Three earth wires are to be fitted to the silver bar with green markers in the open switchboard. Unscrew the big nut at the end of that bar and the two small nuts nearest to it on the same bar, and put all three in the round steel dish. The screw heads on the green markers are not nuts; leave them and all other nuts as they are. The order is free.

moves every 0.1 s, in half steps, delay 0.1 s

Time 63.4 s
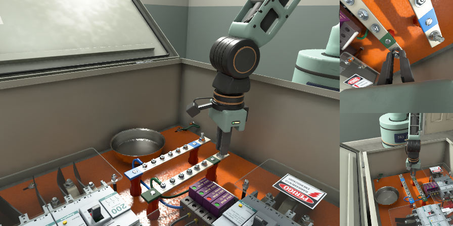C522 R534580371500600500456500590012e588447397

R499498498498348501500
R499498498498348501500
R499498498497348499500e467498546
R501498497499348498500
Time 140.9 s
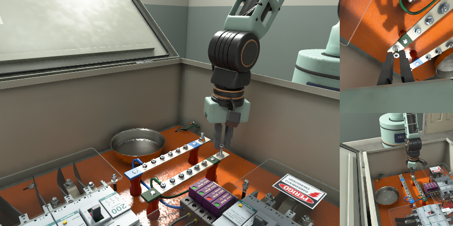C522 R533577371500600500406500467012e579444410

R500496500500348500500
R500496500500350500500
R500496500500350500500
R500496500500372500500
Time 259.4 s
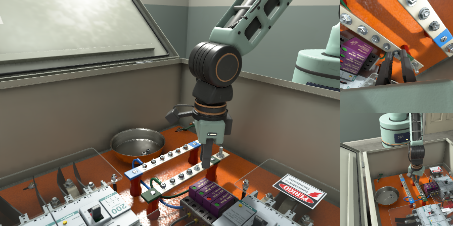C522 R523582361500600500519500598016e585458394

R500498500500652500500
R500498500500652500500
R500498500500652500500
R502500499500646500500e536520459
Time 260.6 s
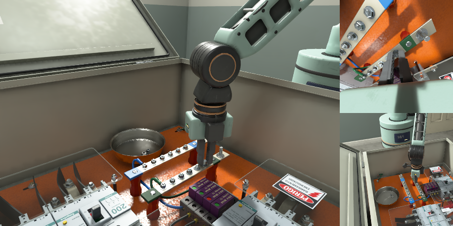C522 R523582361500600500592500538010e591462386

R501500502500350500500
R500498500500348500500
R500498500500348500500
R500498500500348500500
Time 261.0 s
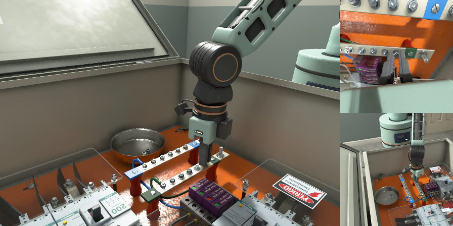C522 R523582361500600500536500593009e587459392

R500498500500348500500
R500498500500348500500
R500498500500348500500
R500498500500350500500
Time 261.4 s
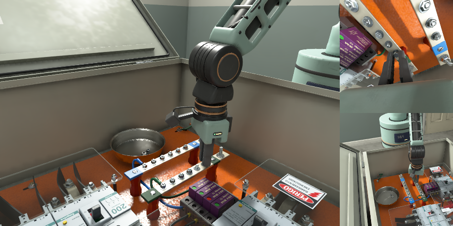C522 R523582361499600500456499590009e582457398

R502498499499350498500
R502498499499350498500
R502498499499348498500
R502498499500348500500
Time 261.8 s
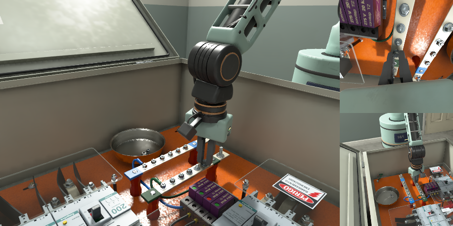C522 R523582361500600500404500529009e577457405

R502498499500348500500
R502498499500348500500
R502498499499348498500
R502498499499354498500
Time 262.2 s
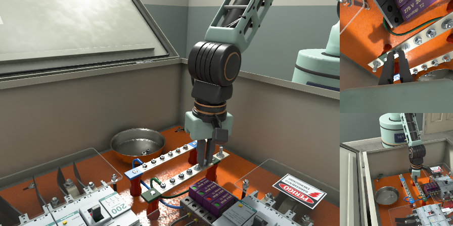C522 R522582361500600500413500450009e572458411

R502498499499386498500
R502498499498424501507
hold
R502498499500484500500
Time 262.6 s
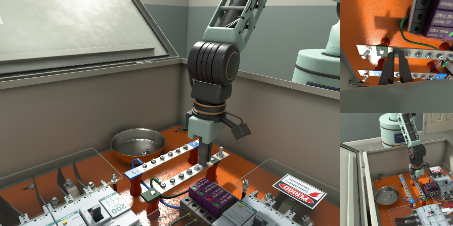C522 R522582361500600500450500414009e570460416

hold
hold
hold
hold
hold
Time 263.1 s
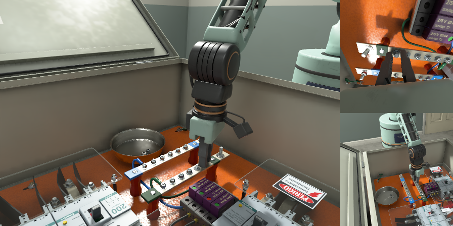C522 R523581361500600500452500412016e570460416

R500500500500546500500
R500500500500592500500
R500500500500630500500
R500498500500646500500
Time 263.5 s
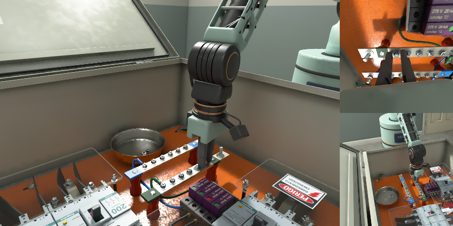C522 R523582361500600500424500435016e571459413

R500498500500650500500
R500498500500652500500
R500498500501652502500
R500498500501652502500
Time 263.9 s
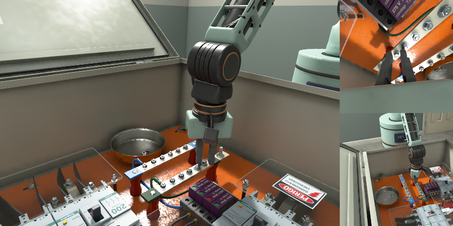C522 R523582361500600500401500511016e575457406

R500498500501652502500
R500498500500652500500
R501500502500652500500
R500500500500652500500
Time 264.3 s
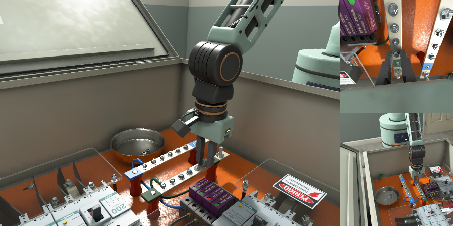C522 R523582361500600500441500581016e580457400

R500500500500652500500
R500498500500652500500
R500498500500652500500
R500498500500652500500
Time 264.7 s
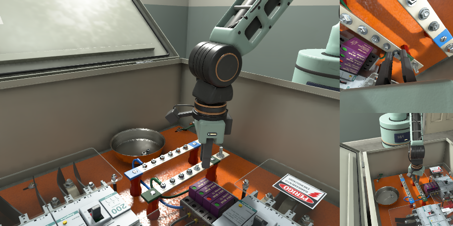C522 R523582361500600500519500598016e585458393

R500498500500652500500
R500498500500652500500
R500498500501652502500
R500500500500646500500
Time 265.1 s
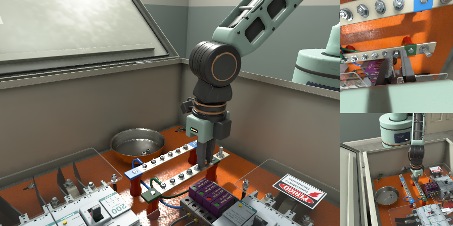C522 R523581361500600500585500553016e590460388

R502500499500614500500
R500498500500576500491
hold
R501500502500506500500
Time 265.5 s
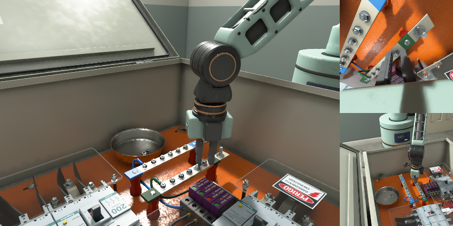C522 R523581361500600500600500504016e593462384

R500500500500456500500
R501500502500408500500
R502498499500372500500
R502498499500356500500
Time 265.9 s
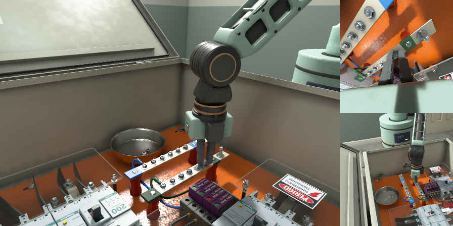C522 R523582361500600500592500538010e591461387

R502498499500350500497e475484530
R502498499500350500497
R502498499500348500500
R502498499500348500500
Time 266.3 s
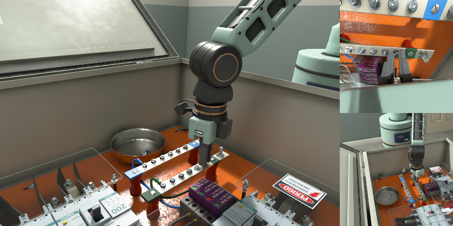C522 R523582361499600500536500593009e587459391

R502498499499348498500
R502498499499348498500
R502498499499348498500
R502498499500348500500
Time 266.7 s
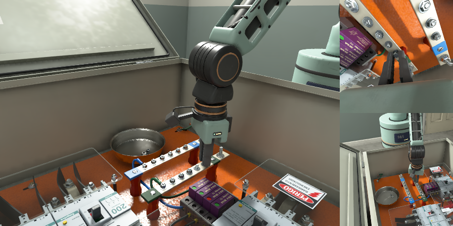C522 R523582361500600500466500594009e583457396

R502498499500348500500
R502498499500348500500
R502498499499350498500
R502498499499350498500
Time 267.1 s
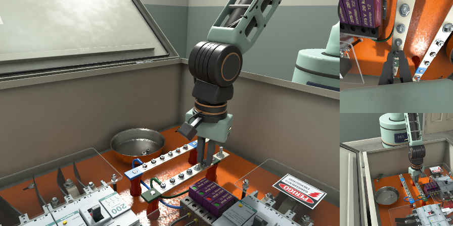C522 R523582361499600500404499529009e577457404

R502498499499350498500
R502498499500348500500
R502498499500348500500
R502498499500354500500
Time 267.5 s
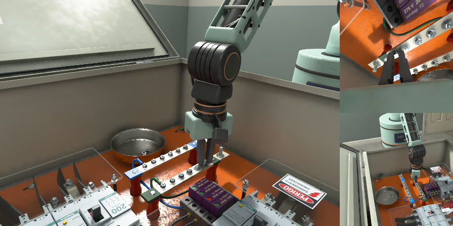C522 R523582361500600500413500450009e572458411

R502498499499386498500
R502498499499424498507
hold
R502498499500484500500
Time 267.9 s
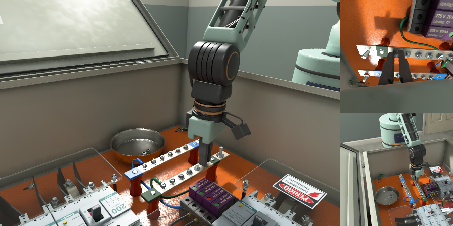C522 R523582361500600500449500414009e570460416

hold
hold
hold
hold
R500498500500546500500
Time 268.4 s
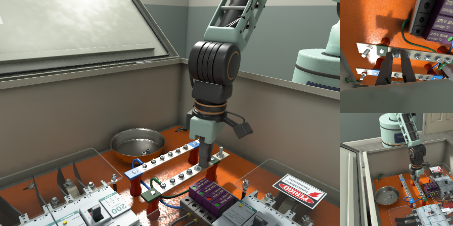C522 R523581361500600500451500413016e570460415

R500498500500592500500
R500498500500630500500
R500500500500646500500
R500498500500650500500
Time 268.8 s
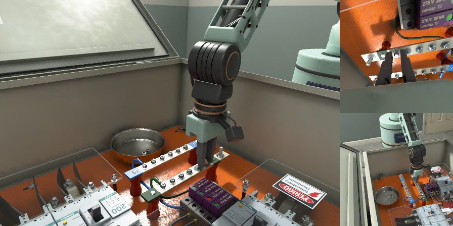C522 R523581361500600500412500452016e572458411

R500498500500652500500
R500498500501652502500
R500498500501652502500
R500500500500652500500
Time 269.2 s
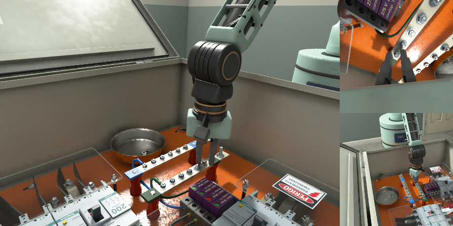C522 R523581361500600500405500532016e577457405

R500498500500652500500
R499500503500652500500
R500498500500652500500
R500498500500652500500
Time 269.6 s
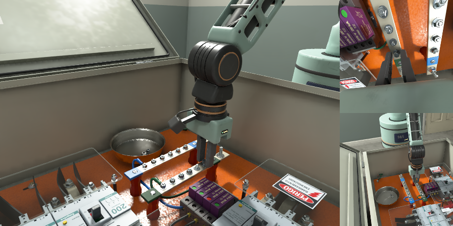C522 R523581361500600500459500591016e581457398

R500498500500652500500
R501500502500652500500
R500500500500652500500
R500498500500652500500
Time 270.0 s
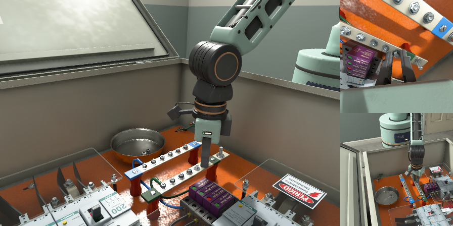C522 R523582361500600500539500592016e586458392

R500498500500652500500
R500498500502652499500
R500500500502646499500
R500500500500614500500
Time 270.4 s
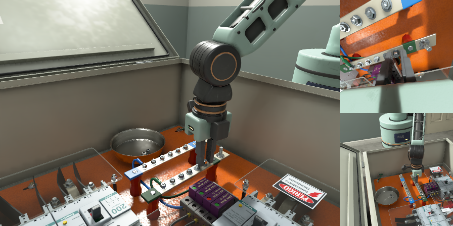C522 R523581361501600500594499535016e591461386

R500498500501574502491
hold
R501498502500506500500
R502500499500456500500e497498503
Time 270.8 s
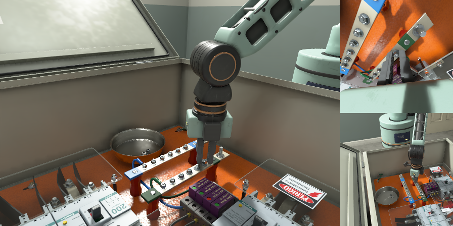C522 R523581361500600500600500504010e593462384

R502500499500410500500
R502500499500372500500
R502500499500356500497
R502500499500350500500
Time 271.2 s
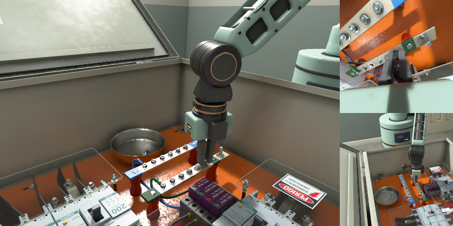C522 R523581361500600500583500555009e590461387

R502500499500348500500
R502500499499348498500
R502500499499348498500
R502500499499348498500
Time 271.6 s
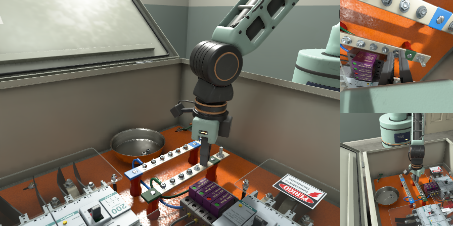C522 R523581361499600500526500596009e587458391

R502500499500348500500
R502500499500348500500
R502500499500348500500
R502498499499348498500
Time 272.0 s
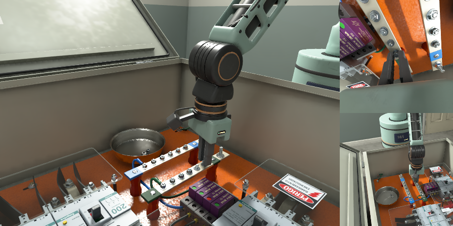C522 R523581361499600500439499579009e581457399

R502498499499348498500
R502498499499348498500
R502500499500348500500
R502498499500348500500
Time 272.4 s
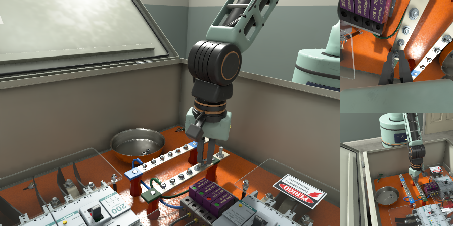C522 R523581361500600500400500509009e576457406

R502498499500348500500
R502498499499348498500
R502498499499356498500
R502498499499386498500
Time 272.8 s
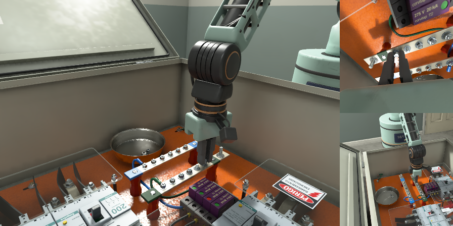C522 R523581361500600500425500434009e571459413

R502498499498424501507
hold
R502498499500484500500
hold
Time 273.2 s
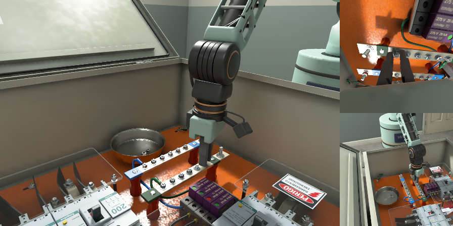C522 R523581361500600500451500413016e570459416

hold
hold
R500500500500546500500
R500500500500592500500
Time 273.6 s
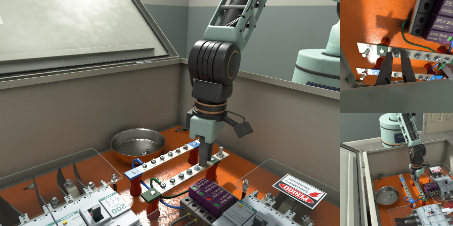C522 R523581361500600500449500414016e570459415

R500500500500630500500
R500498500500646500500
R498498501500650500500
R498498501500652500500
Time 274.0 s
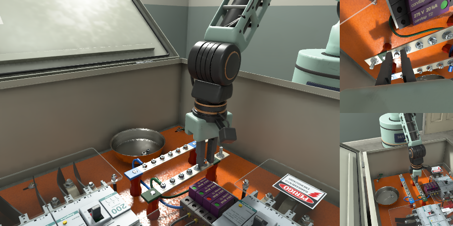C522 R523581361500600500404500470016e573458410

R500498500501652502500
R500498500501652502500
R501498502501652502500
R501498502500652500500
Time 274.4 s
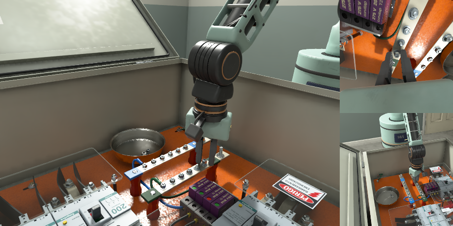C522 R523581361500600500413500550016e578457403

R501500502500652500500
R500500500500652500500
R500500500500652500500
R500498500500652500500
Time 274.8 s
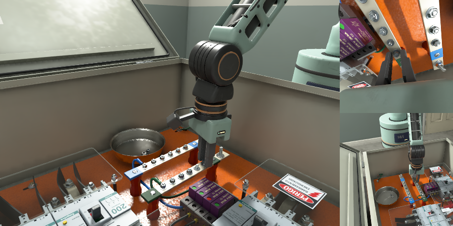C522 R523581361500600500478500598016e583457396

R500498500500652500500
R500498500500652500500
R500500500500652500500
R500498500500652500500
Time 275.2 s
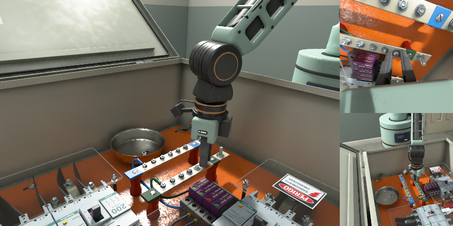C522 R523581361500600500557500582016e588459390

R500498500500652500500
R500498500500646500500
R500500500500614500500
R500498500500576500491
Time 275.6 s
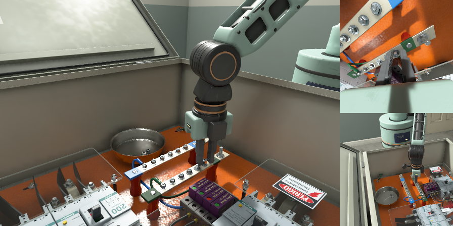C522 R523581361500600500598500519016e592462385

hold
R500500500500506500500
R502500499500456500500
R502500499500408500500e490492512
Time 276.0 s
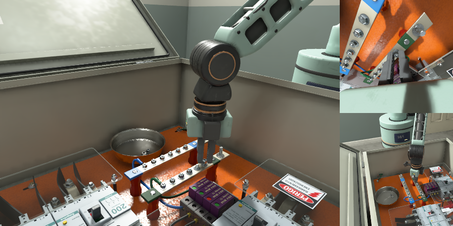C522 R523581361500600500600500508010e592462385

R502500499500372500500
R502500499500356500497
R502500499500350500500
R502500499500348500500
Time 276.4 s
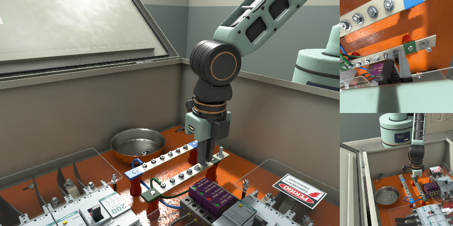C522 R523581361500600500570500571009e589460388

R502500499500348500500
R502500499500348500500
R502500499499348498500
R502500499499348498500
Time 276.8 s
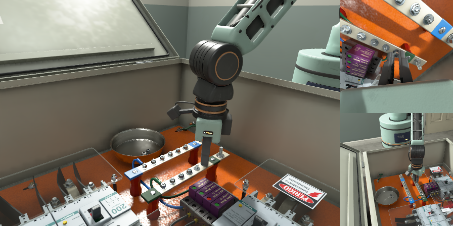C522 R522581361499600501496499600009e585457394

R502500499499348498500
R502500499500348500500
R502500499500348500500
R502500499500348500500
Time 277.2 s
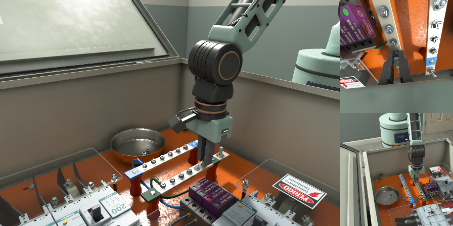C522 R523581361499600500424499565009e580456401

R502500499499348498500
R502500499499348498500
R502500499499350498500
R502500499500350500500
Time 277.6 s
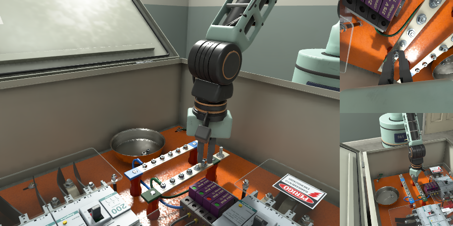C522 R523581361500600500401500488009e575457408

R502500499500350500500
R502500499500354500500
R502500499499386498500
R502500499499424498507
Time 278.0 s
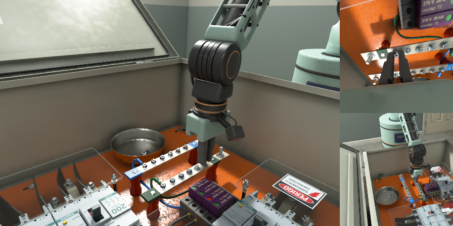C522 R523581361500600500437500422009e571459414

R502500499499460498500
hold
hold
hold
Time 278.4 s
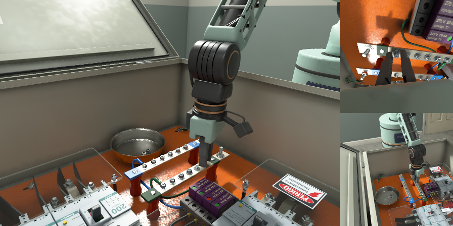C522 R523581361500600500452500412016e570459415

hold
R500498500500546500500
R500498500500592500500
R500498500500632500500
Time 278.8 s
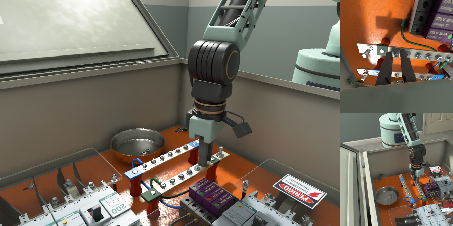C522 R523581361501600500437500422016e571459414

R500498500501646502500
R498498501501650502500
R500498500501652502500
R500500500500652500500
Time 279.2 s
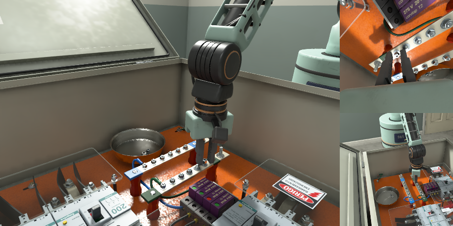C522 R523581361500600500402500480016e574457409

R500500500500652500500
R500498500500652500500
R500498500500652500500
R501498502500652500500
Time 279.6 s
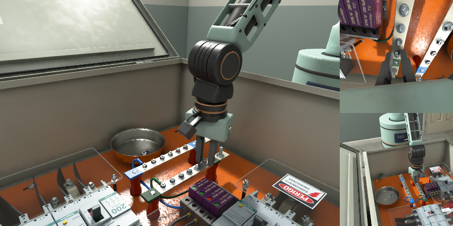C522 R523581361500600500425500567016e579457401

R501500502500652500500
R501500502500652500500
R500498500500652500500
R500498500500652500500
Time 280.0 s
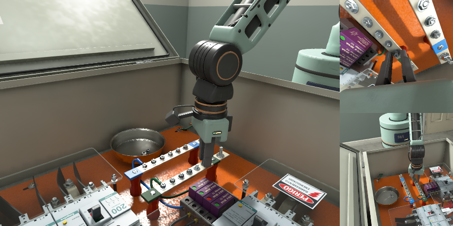C522 R523581361500600500498500600016e584457395

R500498500500652500500
R500498500500652500500
R500498500500652500500
R500498500500652500500
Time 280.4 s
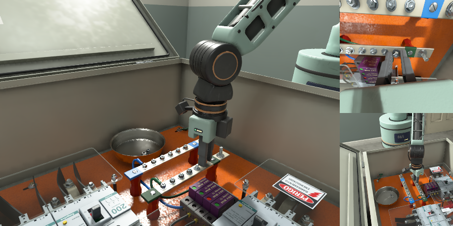C522 R523581361500600500565500576016e588459390

R500500500502646499500
R500500500502614499500
R500500500500576500491
hold
